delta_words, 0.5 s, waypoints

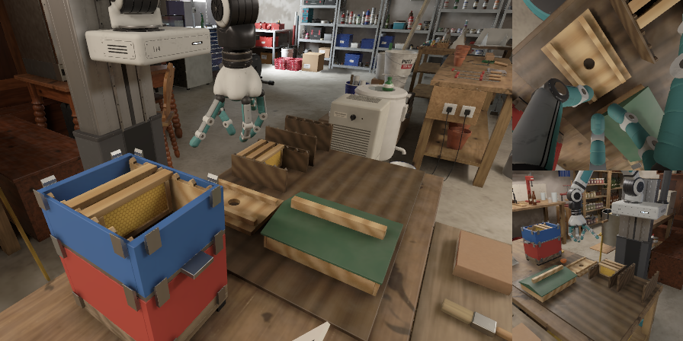R -34 250 660, 1 100 9, 84 4 -53, 27, tips 0 -22 146, 113 -37 129, 12 17 147, -12 17 146, -111 -36 131. Base. Camera 467, 0 47 88, 100 -1 0

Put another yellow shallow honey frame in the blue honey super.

R right 73 down 87 away 158 tipright 1 open 1t500501499i500499500m500500500r499500500l497499496 B500500500
